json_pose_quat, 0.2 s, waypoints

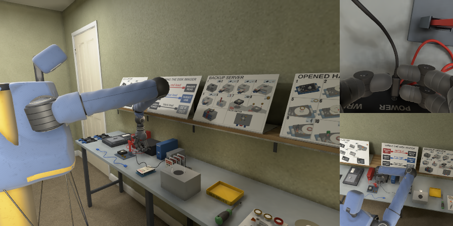R 665 175 37, 4 11 -99, -31 95 9, 8, tips 0 -17 159, 15 10 161, -15 15 160. Base. Camera 142 -1267 621, 47 86 -18, 87 -48 -3
{"arm": {"position": [0.665, 0.175, 0.037], "rotation": [0.030, -0.156, 0.986, 0.049], "gripper": 0.008, "thumb": [0.000, -0.017, 0.159], "index": [0.015, 0.010, 0.161], "middle": [-0.015, 0.015, 0.160]}, "base": [0.000, 0.000, 0.000]}

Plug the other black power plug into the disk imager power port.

{"arm": {"gripper": 0.005, "index": [0.015, 0.004, 0.160]}}
